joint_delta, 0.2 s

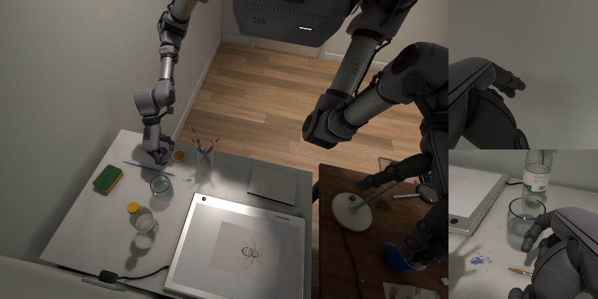R joints -36 30 117 40 -36 21, 303 -303 77, 3 48 -88, 99 -11 -3, 29, tips 15 15 110, 23 75 110, 5 43 75, -11 40 66, -27 38 59. L joints 34 -9 130 2 -103 25, 553 192 501, 39 -43 -81, -91 -28 -30, 96, tips 15 12 123, 26 -105 124, 5 -106 125, -16 -106 122, -40 -102 103. Torso joints 765. Base. Camera 716 -35 821, -56 -8 -83, -22 97 6

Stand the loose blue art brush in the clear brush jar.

R523454507372440546488t500510498i499495500m500500501r500500500l500500500 B500500500
